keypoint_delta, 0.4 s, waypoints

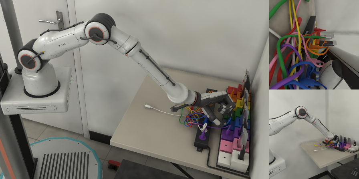R 447 878 925, 68 57 -46, 63 -12 77, 11, tips 24 44 155, 25 90 156, 9 61 100, -14 57 92, -31 56 81. Base. Camera 919, 1 61 79, 100 -2 0

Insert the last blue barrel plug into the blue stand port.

R473470525496500494504498502t502494499i499500500m500500505r500500502l501500503 B500500500
